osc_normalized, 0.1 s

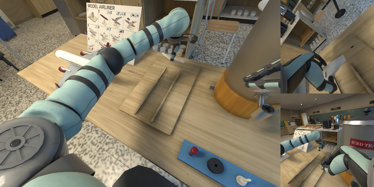R 415 -41 277, -13 73 -67, 98 18 0, 0, tips 11 34 103, 18 40 105, 3 41 105. L 673 204 80, -31 2 -95, -93 -20 29, 22, tips 13 -15 90, 13 -63 92, 5 -38 55. Base. Head 32 42. Camera 170 44 471, 48 39 -79, 52 -85 -11

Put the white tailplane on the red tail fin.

[0.000, 0.000, 0.000, 0.000, 0.000, 0.000, 1.00, 0.000, 0.000, 0.000, 0.000, 0.000, 0.000, 0.000, 0.000, 0.000, -0.001, -0.001, 0.020, 0.000, 0.000, 0.000, 0.55, 0.000, 0.000, 0.000, 0.000, 0.000, 0.000, 0.000, 0.000, 0.000, 0.000, 0.000, 0.000, 0.000, 0.000]
